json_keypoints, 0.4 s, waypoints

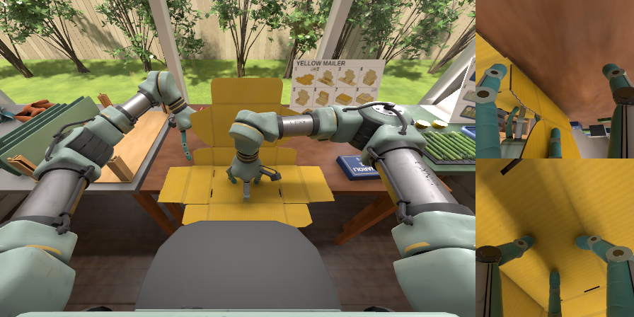R 411 -25 762, 2 0 -100, -49 87 -1, 70, tips 0 -43 147, 37 22 146, -37 21 146. L 577 129 811, -16 -46 -87, 96 12 -24, 142, tips 0 82 146, 71 -41 147, -72 -39 147. Base. Head 0 46. Camera 104 1 1219, 69 0 -72, 0 -100 0
{"right": {"points": [408.4, -25.1, 882.2, 433.2, -64.2, 762.8, 388.9, 13.7, 761.7], "thumb": [0.0, -42.6, 146.7], "index": [36.8, 21.7, 146.1], "middle": [-37.2, 21.4, 145.9]}, "left": {"points": [597.0, 183.8, 915.4, 655.6, 138.1, 791.1, 499.4, 119.4, 830.0], "thumb": [0.0, 81.9, 146.5], "index": [71.0, -41.0, 146.6], "middle": [-71.7, -39.4, 146.6]}, "base": [0.0, 0.0, 0.000], "head": [0.001, 0.803]}

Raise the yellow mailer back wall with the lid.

{"right": {"points": [410.8, -25.7, 867.7, 435.0, -67.4, 747.8, 386.6, 15.7, 747.7], "thumb": [0.0, -43.0, 146.9], "index": [41.8, 23.7, 148.2], "middle": [-40.3, 25.4, 148.8]}, "left": {"points": [566.4, 141.4, 927.3, 632.3, 115.2, 801.1, 471.4, 117.9, 820.5], "index": [71.1, -41.1, 146.5], "middle": [-71.3, -42.7, 146.0]}, "base": [-0.1, 0.1, 0.000]}
